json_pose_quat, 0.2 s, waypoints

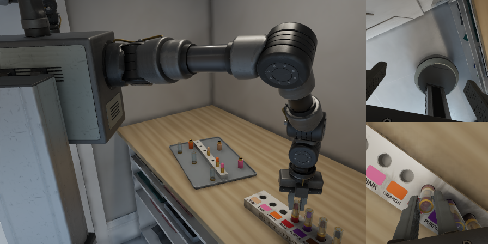R 57 -692 88, 17 -2 -99, -10 -99 0, 21. L 578 257 435, 0 0 -100, 0 -100 0, 110. Camera -712 -467 675, 92 12 -38, 11 -99 -5
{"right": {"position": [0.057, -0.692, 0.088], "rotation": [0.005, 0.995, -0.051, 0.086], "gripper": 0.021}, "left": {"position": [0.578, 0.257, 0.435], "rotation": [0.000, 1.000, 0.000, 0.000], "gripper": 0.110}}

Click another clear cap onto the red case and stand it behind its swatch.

{"right": {"position": [0.057, -0.692, 0.087], "rotation": [0.005, 0.995, -0.051, 0.085], "gripper": 0.032}}
